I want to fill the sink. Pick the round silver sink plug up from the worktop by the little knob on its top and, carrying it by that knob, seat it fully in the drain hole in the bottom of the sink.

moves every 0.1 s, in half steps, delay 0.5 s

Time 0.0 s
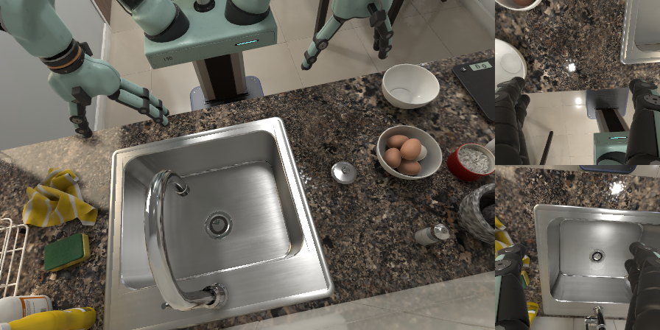C564 R421614336500600500598500518152t500408677i515590678m485590678e393535419 L551613376500600500402500482152t500592677i515409678m485409678e541529463

hold
L499502489498500499500t500496500i500504500m500504500
L495506474495500497500t500493500i500508500m500508500
L491512456493500494500t500490500i500510500m500510500
L491516442489500493500t500490500i500510500m500510500
L489522427486500490500t500491500i500510500m500510500
L486528413482500489500t500493500i500510500m500510500
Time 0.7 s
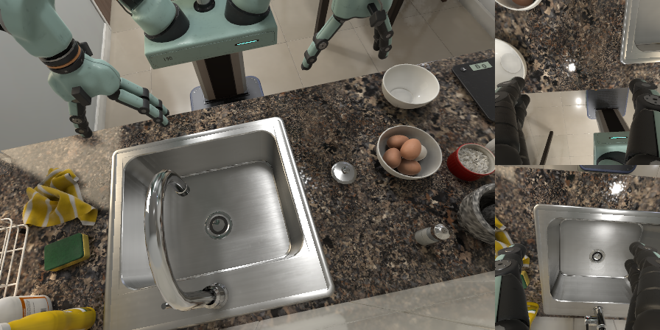C564 R421614336500600500598500518152t500408677i515590678m485590678e393535419 L551613376500600500402500482152t500592677i515410678m485410678e541529463

L486536405480500488500t500494500i500510500m500510500
L490544406480500488500t500494500i500511500m500511500
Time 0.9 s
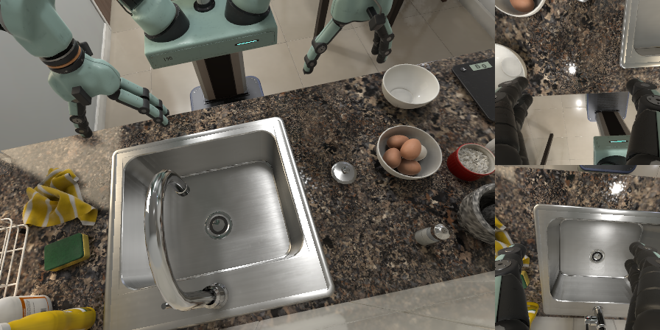C564 R421614336500600500598500518152t500408677i515590678m485590678e393535419 L550614372501600498402501482148t500586677i515416678m485416678e541530462

L493550409481500487500t500493500i500511500m500511500
L496556414481500487500t500493500i500511500m500511500
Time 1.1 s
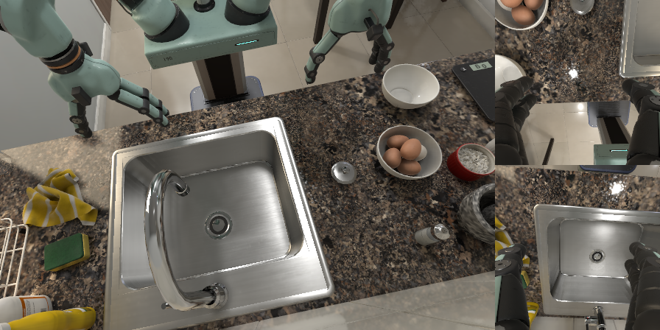C564 R421614336500600500598500518152t500408677i515590678m485590678e393535419 L550616365504600494402503482135t500580677i515422678m485422678e540531458

L501562421480500488500t500492500i500511500m500511500
L504568431480500488500t500492500i500511500m500511500
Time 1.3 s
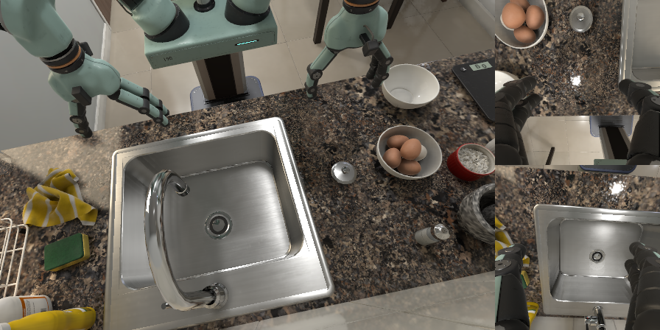C564 R421614336500600500598500518152t500408677i515590678m485590678e393535419 L548619356508599488402506481124t500575677i515429678m485429678e538533452

L506566446482500489500t500491500i500511500m500511500
L507560460484500491500t500491500i500510500m500510500
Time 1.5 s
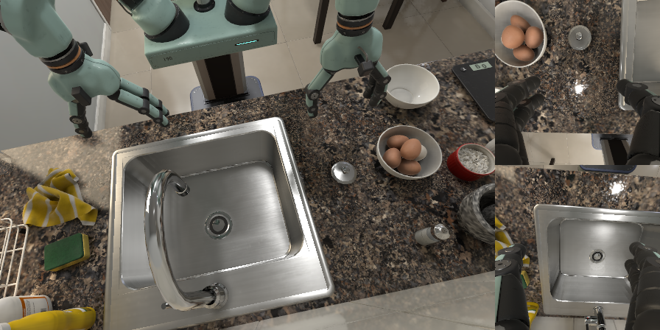C564 R421614336500600500598500518152t500408677i515590678m485590678e393534419 L548624346513598483402509481113t500571677i515435678m485435678e537536446

L507548475489500495500t500491500i500505500m500505500
L508538486495500497500t500491500i500504500m500504500
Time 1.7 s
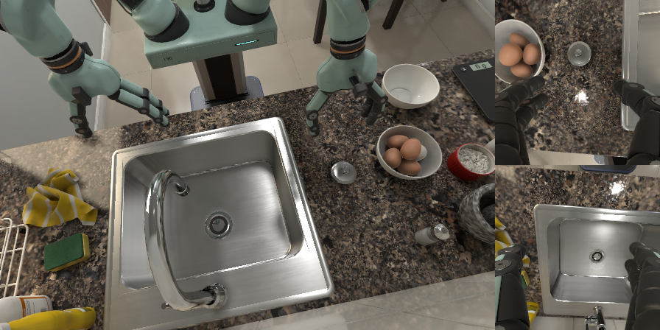C564 R421614336500600500598500518152t500408677i515590678m485590678e393534419 L548630337517596477403513480102t500567677i515442678m485442678e535540440

L506524491t500491500
L503510497t500499499i500503499m500503499
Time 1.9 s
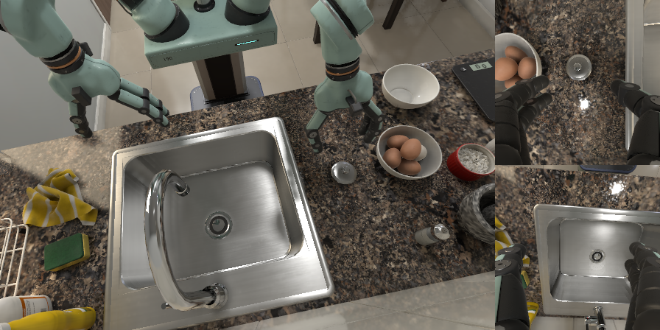C564 R421614336500600500598500518152t500408677i515590678m485590678e393534419 L548638330521593471403515479090t500562677i515449678m485449678e533544435

Lt500491499i500509499m500509499
Lt500498500i500501500m500501500
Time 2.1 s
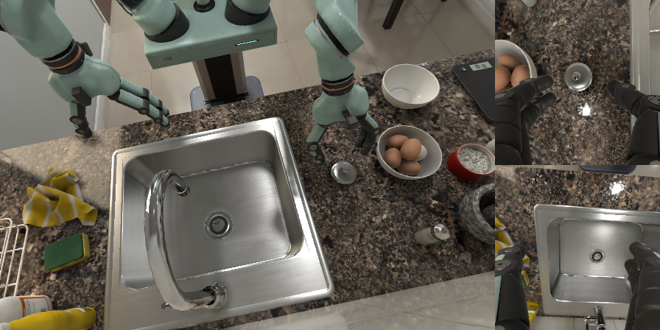C564 R421614336500600500598500518152t500408677i515590678m485590678e393535419 L549643326524591467404517478079t500556677i515455678m485455678e532546432

Lt500496500i500501500m500501500
L501502498i500501500m500501500
